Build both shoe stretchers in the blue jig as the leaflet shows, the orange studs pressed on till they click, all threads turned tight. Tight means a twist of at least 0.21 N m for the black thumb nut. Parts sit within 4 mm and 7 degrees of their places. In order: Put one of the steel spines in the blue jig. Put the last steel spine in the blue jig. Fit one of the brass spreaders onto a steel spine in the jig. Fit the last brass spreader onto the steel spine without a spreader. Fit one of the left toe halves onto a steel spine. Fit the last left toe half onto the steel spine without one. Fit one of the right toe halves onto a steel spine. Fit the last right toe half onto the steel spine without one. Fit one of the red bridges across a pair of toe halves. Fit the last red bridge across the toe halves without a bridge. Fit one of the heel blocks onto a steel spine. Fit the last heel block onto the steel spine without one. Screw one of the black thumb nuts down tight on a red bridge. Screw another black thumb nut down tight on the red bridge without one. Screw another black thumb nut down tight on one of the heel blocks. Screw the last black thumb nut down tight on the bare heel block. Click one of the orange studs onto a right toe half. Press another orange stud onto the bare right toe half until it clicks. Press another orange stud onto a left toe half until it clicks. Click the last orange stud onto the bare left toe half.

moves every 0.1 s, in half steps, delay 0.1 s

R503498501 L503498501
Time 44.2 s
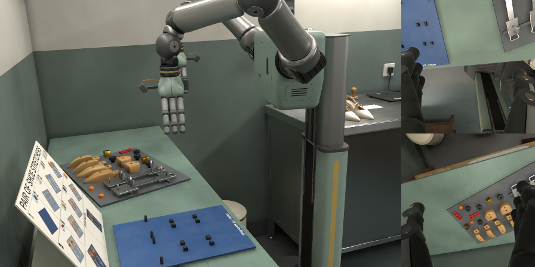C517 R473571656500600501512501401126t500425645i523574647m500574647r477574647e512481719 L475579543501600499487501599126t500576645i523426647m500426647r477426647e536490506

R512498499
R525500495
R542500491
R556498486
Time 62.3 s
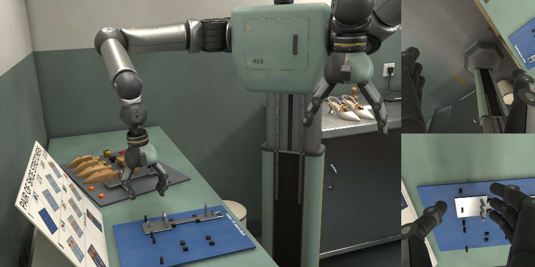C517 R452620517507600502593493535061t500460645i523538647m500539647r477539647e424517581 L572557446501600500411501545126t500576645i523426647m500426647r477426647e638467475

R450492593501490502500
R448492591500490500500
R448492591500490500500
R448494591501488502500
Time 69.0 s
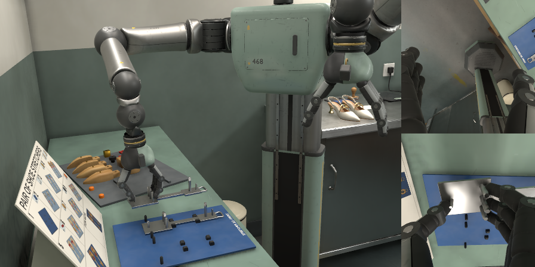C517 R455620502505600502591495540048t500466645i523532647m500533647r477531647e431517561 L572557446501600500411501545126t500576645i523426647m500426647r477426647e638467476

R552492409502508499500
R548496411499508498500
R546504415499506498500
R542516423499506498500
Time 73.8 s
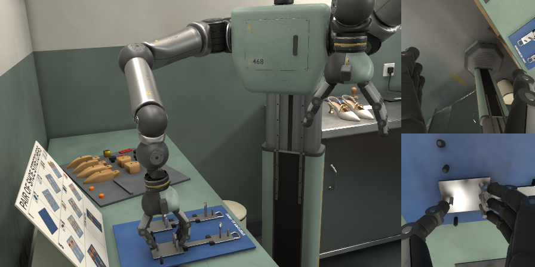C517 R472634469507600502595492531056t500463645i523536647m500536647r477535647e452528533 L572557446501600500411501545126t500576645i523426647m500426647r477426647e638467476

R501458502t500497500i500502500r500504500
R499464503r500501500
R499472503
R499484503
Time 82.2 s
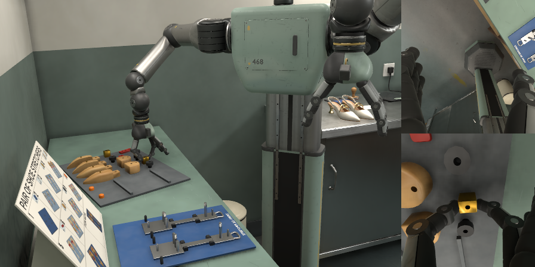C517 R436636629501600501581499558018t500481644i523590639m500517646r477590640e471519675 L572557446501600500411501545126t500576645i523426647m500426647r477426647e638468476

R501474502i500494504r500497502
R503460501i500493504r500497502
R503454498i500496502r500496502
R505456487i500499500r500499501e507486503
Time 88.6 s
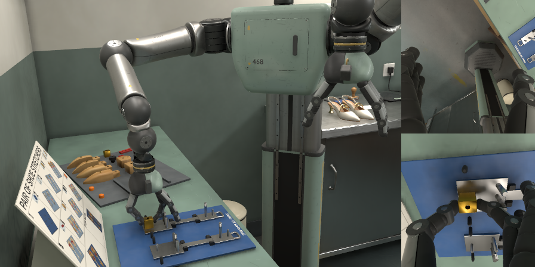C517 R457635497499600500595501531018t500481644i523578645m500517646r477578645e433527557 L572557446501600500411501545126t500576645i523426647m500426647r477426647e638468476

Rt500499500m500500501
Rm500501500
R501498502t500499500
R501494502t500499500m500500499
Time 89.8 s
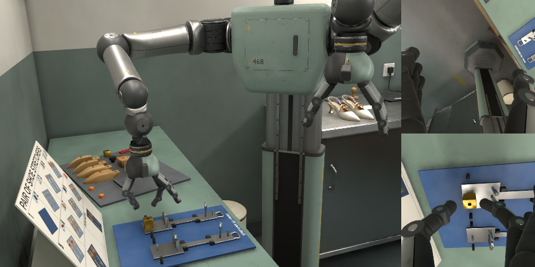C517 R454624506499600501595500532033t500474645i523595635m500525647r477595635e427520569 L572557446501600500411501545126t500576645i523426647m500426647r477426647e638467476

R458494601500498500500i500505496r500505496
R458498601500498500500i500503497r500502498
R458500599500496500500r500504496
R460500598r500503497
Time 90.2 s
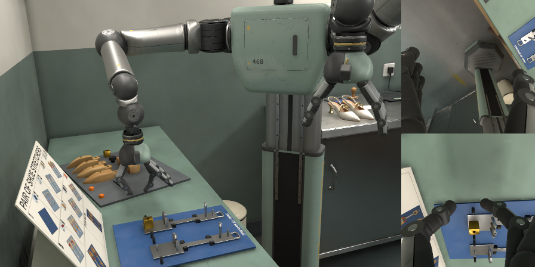C517 R443623530499600500594501534034t500473645i523601630m500525647r477600631e423520593 L572557446501600500411501545126t500576645i523426647m500426647r477426647e638467476

R461500599502498499500r500503497
R460500600502498499500r500502498
R460500600500496500500i500503498
R461500599
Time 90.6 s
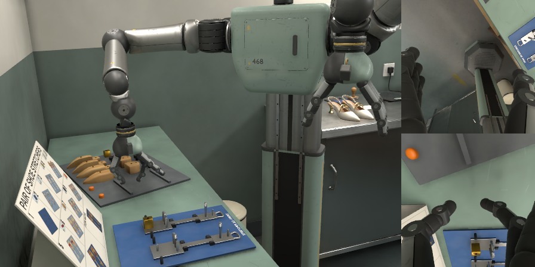C517 R435623548500600500594500535034t500473645i523599633m500525647r477600632e425520617 L572557446501600500411501545126t500576645i523426647m500426647r477426647e638468476

R461500599501498502500i500504496
R460500598501498502500
R460500600500496500500
R460500600i500501499e548504584
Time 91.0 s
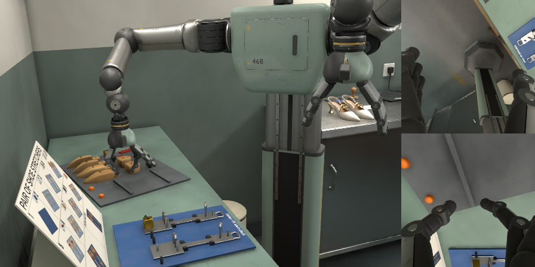C517 R426624570500600501593500537034t500473645i523602629m500525647r477599632e433519638 L572557446501600500411501545126t500576645i523426647m500426647r477426647e638468476

R458498599500498500500e548506577
R462498596500498500500e546502568
R461500599501498502500e543496556
R460500598501496502500e544500550
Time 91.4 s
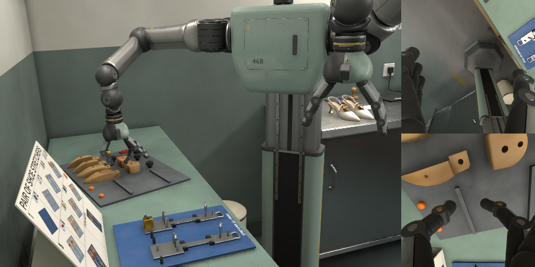C517 R417624592501600500592499539034t500473645i523603629m500525647r477599632e444520654 L572557446501600500411501545126t500576645i523426647m500426647r477426647e638468476

R458498599
R460500598500498500500
R461500599500498500500
R461498599501496502500e526492524
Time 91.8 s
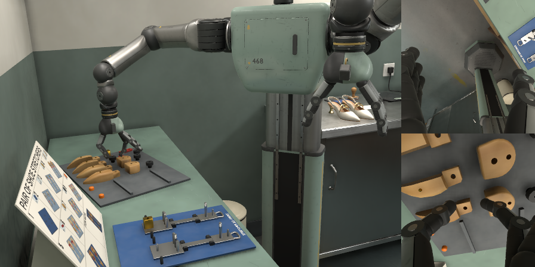C517 R408624613501600500591499541034t500473645i523603629m500525647r477599632e452518662 L572557446501600500411501545126t500576645i523426647m500426647r477426647e638467475

R461498599e522494519
R460498600501498502500e512494514
R460500600500498500500e506496505
R462504596500496500500e497496499
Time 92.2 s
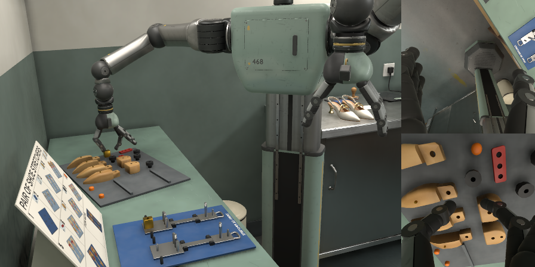C517 R399624635501600500590499543034t500473645i523603629m500525647r477599632e456517665 L572557446501600500411501545126t500576645i523426647m500426647r477426647e638468476

R465510587e494502492
R473514570501498502500
R483516546
R492518527
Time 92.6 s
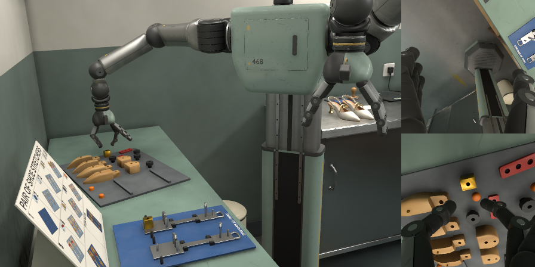C517 R391627652501600500589499545034t500473645i523603629m500525647r477599632e454518664 L572557446501600500411501545126t500576645i523426647m500426647r477426647e638468476

R499512513
R501502504
hold
hold
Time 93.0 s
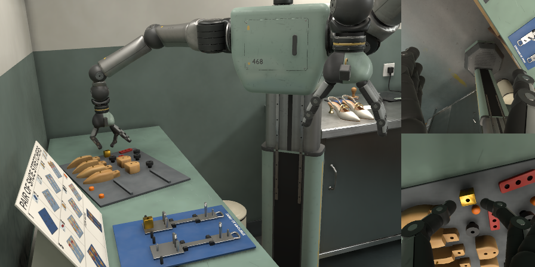C517 R391630654501600501589499545034t500473645i523603629m500525647r477599632e453518663 L572557446501600500411501545126t500576645i523426647m500426647r477426647e638468476

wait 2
R504498499
hold
R503496498
hold
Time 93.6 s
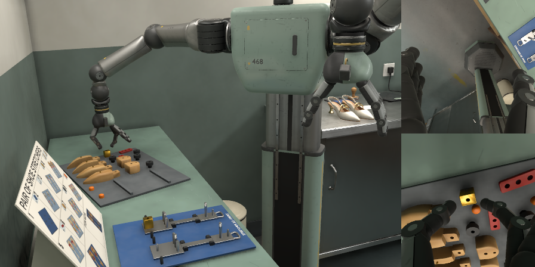C517 R391629654500600501589499545034t500473645i523603629m500525647r477599632e453518663 L572557446501600500411501545126t500576645i523426647m500426647r477426647e638468476

R503498501
hold
R503502501500498500500
R503510498500496500500
R503518498500496500500
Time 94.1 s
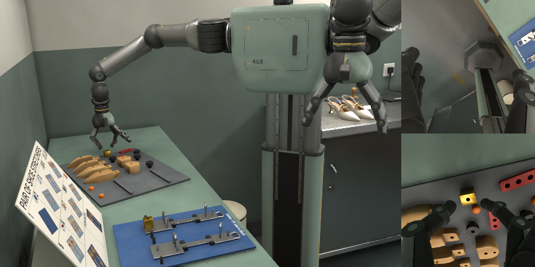C517 R391630654501600501589499546034t500473645i523603629m500525647r477599632e453518663 L572557446501600500411501545126t500576645i523426647m500426647r477426647e638468476

R503522501
R502520503
R504516502
R504510499
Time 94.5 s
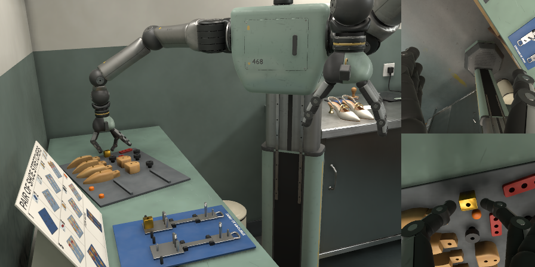C517 R391635654501600501588499547034t500473645i523603629m500525647r477599632e451520661 L572557446501600500411501545126t500576645i523426647m500426647r477426647e638468476

hold
R503498501
Rt500501500m500498500
Rt500505500m500495500
Rt500508500m500491500
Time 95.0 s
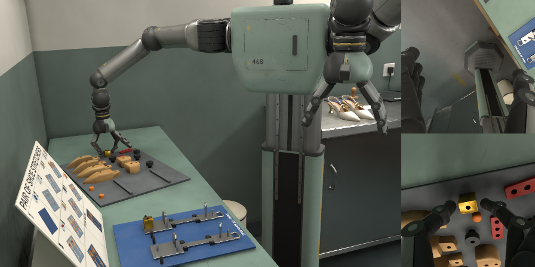C517 R391636654501600501588499547032t500474645i523603629m500524647r477599632e451520661 L572557446501600500411501545126t500576645i523426647m500426647r477426647e638468476

Rt500510500m500495500
Rt500504500m500495500
Rt500502499m500494498
Rt500509496i500496503m500481492r500501499
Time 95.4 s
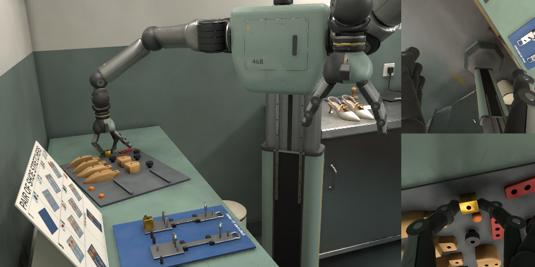C517 R391636654501600501588499547022t500480645i523603629m500520647r477599632e451520661 L572557446501600500411501545126t500576645i523426647m500426647r477426647e638468476

Rt500517493i500494505m500471486r500498502
Rt500520491i500494505m500469484r500495504
Rt500520491i500494505m500470485r500494505
Ri500494505r500494505
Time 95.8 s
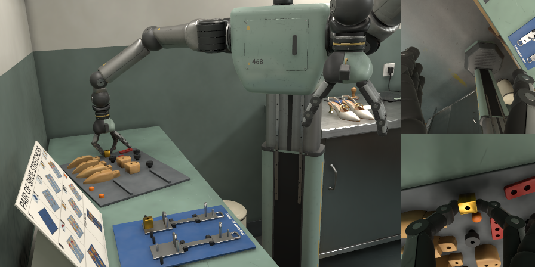C517 R391636654501600501588499547019t500480644i523597634m500517646r477595636e451520661 L572557446501600500411501545126t500576645i523426647m500426647r477426647e638468476

Ri500493505r500495504
Ri500493504r500496503
R503494501i500493504
R503482501i500493504
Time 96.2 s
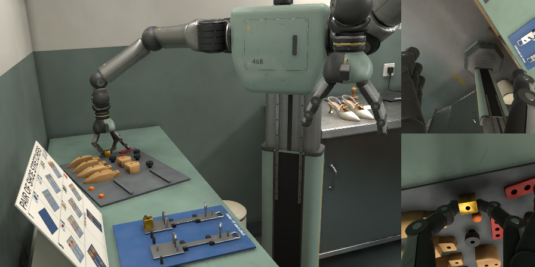C517 R391636654501600501588499547019t500480644i523588639m500517646r477590640e451520661 L572557446501600500411501545126t500576645i523426647m500426647r477426647e638468476

R503466501i500493504
R505458494e513492513
R511456480i500494503
R519460458i500495503
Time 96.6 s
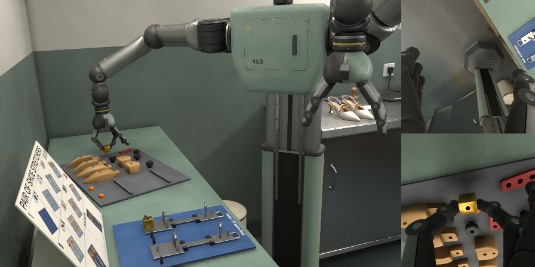C517 R392628652501600501588499547019t500480644i523582643m500517646r477589640e454518664 L572557446501600500411501545126t500576645i523426647m500426647r477426647e638468475

R529468436500502500500
R537480416500504500500
R542488401499504498500e496508498
R544494397499504498500e492512491
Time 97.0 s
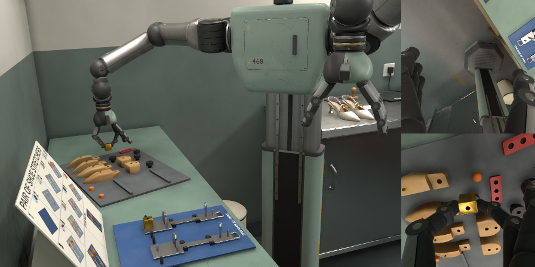C517 R399624634501600501589499545019t500480644i523578645m500517646r477589640e455517665 L572557446501600500411501545126t500576645i523426647m500426647r477426647e638468475

R544496397500504500500e483510485
R545496399500504500500e476510480
R545496399499504498500
R545496399499504498500
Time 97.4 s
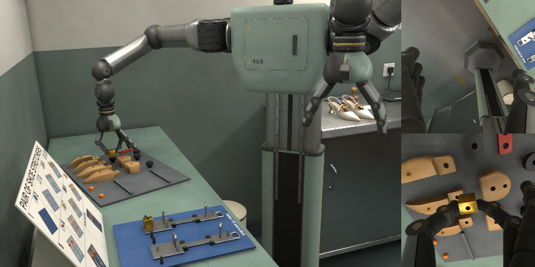C517 R408623612501600501591499542019t500480644i523578645m500517646r477589640e451519661 L572557446501600500411501545126t500576645i523426647m500426647r477426647e638468476

R545496399500504500500
R546496398500504500500
R545498399499504498500
R545498399499504498500
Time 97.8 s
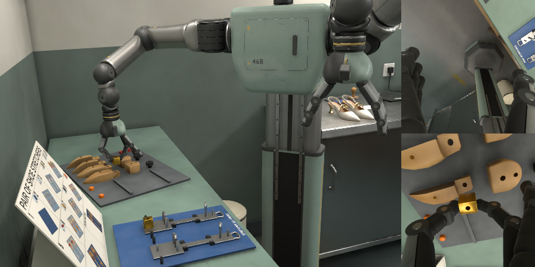C517 R417623590501600501592499539019t500480644i523578645m500517646r477589640e441519650 L572557446501600500411501545126t500576645i523426647m500426647r477426647e638468476

R543496400500504500500
R545496399
R544496402499504498500
R545496399
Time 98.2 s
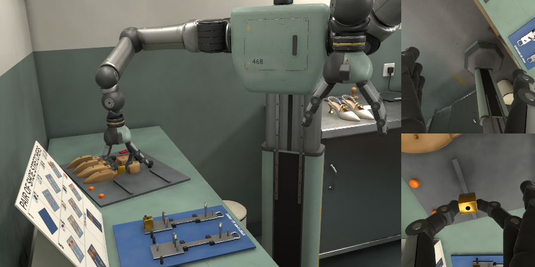C517 R427623565501600501593498536019t500481644i523578645m500517646r477589640e431520633 L572557446501600500411501545126t500576645i523426647m500426647r477426647e638468476

R545496399498504501500
R545496399498504501500e468496389
R544494397500504500500
R540494400500504500500
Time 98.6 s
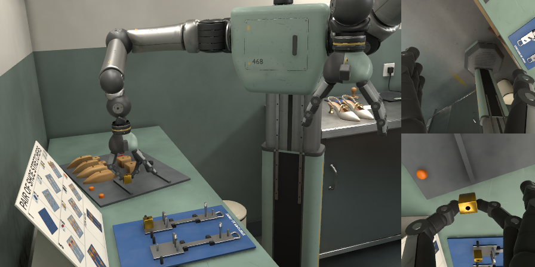C517 R435623545501600501594499534019t500481644i523578645m500517646r477589640e424519610 L572557446501600500411501545126t500576645i523426647m500426647r477426647e638467476

R544496402
R545496399499504498500
R544496402
R545496399498504501500e516498385
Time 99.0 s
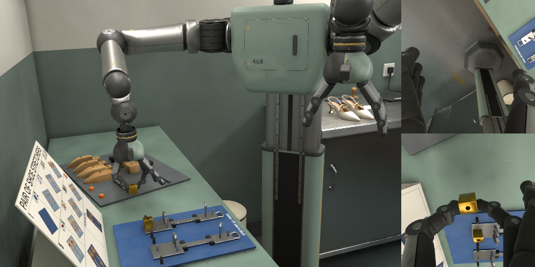C517 R444623523502600501595498532019t500481644i523578645m500517646r477589640e424520586 L572557446501600500411501545126t500576645i523426647m500426647r477426647e638467476

R543496400498504501500
R543494400498504501500
R543496403500504500500
R545496399500504500500
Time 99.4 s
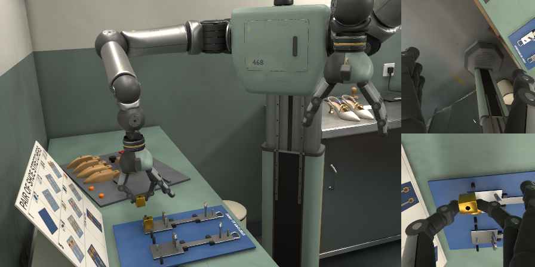C517 R453623501501600501596499528019t500481644i523578645m500517646r477589640e430520563 L572557446501600500411501545126t500576645i523426647m500426647r477426647e638468476

R542498401
R542498399498504501500
R541502404
R536510417498502501500
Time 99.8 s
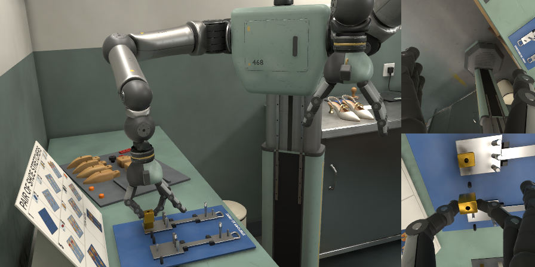C517 R462623479501600502597499526019t500481644i523578645m500517646r477589640e442522543 L572557446501600500411501545126t500576645i523426647m500426647r477426647e638468476

R531518432497502499500
R520522455
R510522479500502500500
R501514494
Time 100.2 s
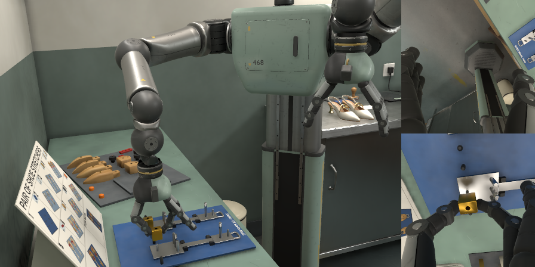C517 R467628468501600502597498524019t500481644i523578645m500517646r477589640e451526533 L572557446501600500411501545126t500576645i523426647m500426647r477426647e639468476

hold
hold
Rt500520491m500471486
hold
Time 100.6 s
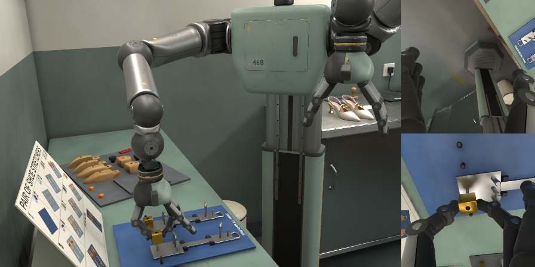C517 R467629467501600501597498524019t500481644i523578645m500517646r477589640e452527533 L572557446501600500411501545126t500576645i523426647m500426647r477426647e639468476

hold
R501498504
R499498506
hold
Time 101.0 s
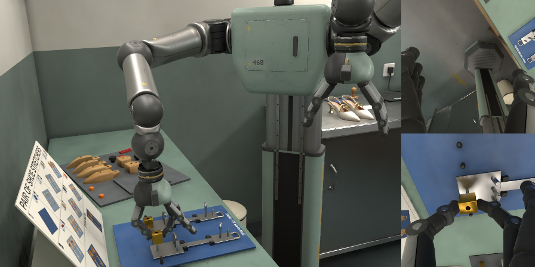C517 R467629468501600501597499524019t500481644i523578645m500517646r477589640e452527533 L572557446501600500411501545126t500576645i523426647m500426647r477426647e639468476

hold
hold
R499500503
R498504504
R498506504
